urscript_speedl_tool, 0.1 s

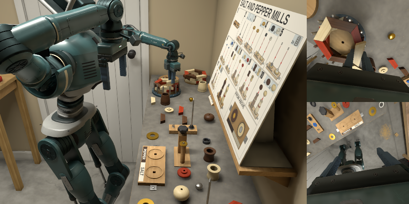R -123 295 743, 0 100 0, -31 0 -95, 110. L 107 563 1386, 0 100 0, 46 0 -89, 23. Base. Camera 662, 0 45 89, 100 0 0

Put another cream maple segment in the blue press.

speedl(in_tool([0.000, 0.000, 0.000, 0.00, 0.00, 0.00]), a=5) # right
rq_move(0) # right
speedl(in_tool([0.001, -0.001, 0.040, 0.00, 0.00, 0.00]), a=5) # left
rq_move(255) # left
set_base([0.000, 0.000, 0.00])
